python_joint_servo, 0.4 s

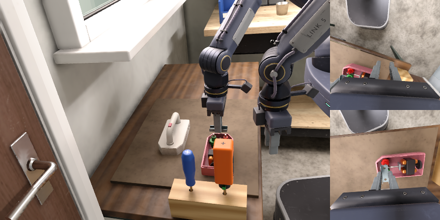R joints -29 66 -3 74 -19 51 57, 514 56 97, 0 0 -100, 26 97 0, 19. L joints -2 31 -4 117 -32 36 25, 402 221 134, 0 0 -100, 0 100 0, 25. Torso joints 505. Camera 611 809 625, 7 -86 -51, -99 0 -14
right.servo_j([-0.511, 1.155, -0.051, 1.288, -0.339, 0.895, 0.988])
right.gripper.move(0.019)
left.servo_j([-0.029, 0.536, -0.070, 2.039, -0.552, 0.629, 0.429])
left.gripper.move(0.025)
torso.move(0.505)

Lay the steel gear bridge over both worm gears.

right.servo_j([-0.515, 1.175, -0.051, 1.285, -0.340, 0.882, 0.997])
right.gripper.move(0.000)
